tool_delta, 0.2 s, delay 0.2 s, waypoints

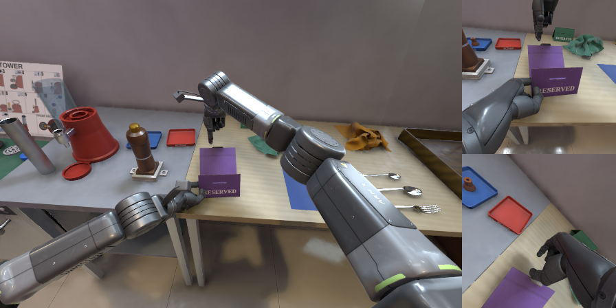R -54 411 573, 2 98 -18, -10 18 98, 17, tips 15 25 125, 15 69 125, 7 44 74, -10 40 66, -21 39 60. L -56 495 338, 64 76 10, 22 -6 -97, 0, tips 33 -78 94, 29 -110 121, 5 -40 64, -10 -37 58, -21 -37 55. Base. Camera 1279, 3 65 76, 100 -5 0

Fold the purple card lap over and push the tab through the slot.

R501510508499500500499t500500500i501500501m499500501l500500499 L494502505497499498500t500499499i495505502m500500500r500500500l500499500 B500500500
